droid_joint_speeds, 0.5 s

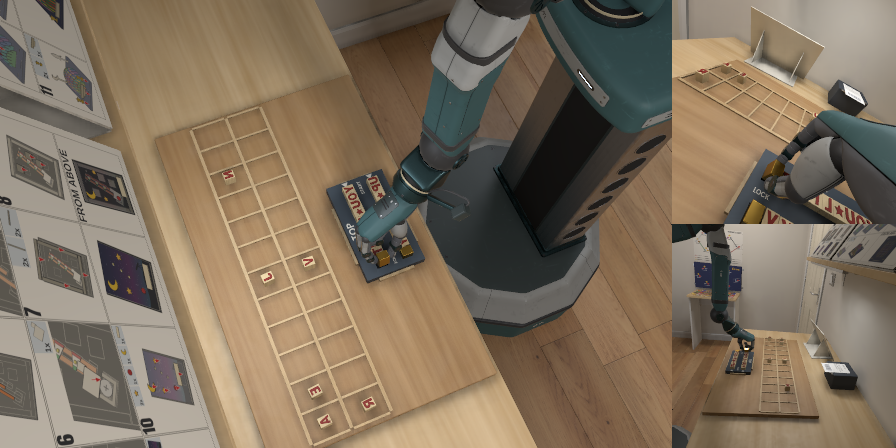R joints -18 58 124 -42 24, 494 166 58, 2 27 -96, 100 -3 1, 8, tips 15 29 125, 16 61 125, 7 44 70. Torso joints 779. Base. Camera 753 526 1206, -17 -35 -92, -92 38 2

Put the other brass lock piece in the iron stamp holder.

[0.00, 0.05, -0.03, -0.02, 0.00, 1.00, 0.000, 0.000, 0.000, 0.000, 0.000, 0.000, 0.000, 0.000, 0.000, 0.000, 0.000, 0.000, 0.000]
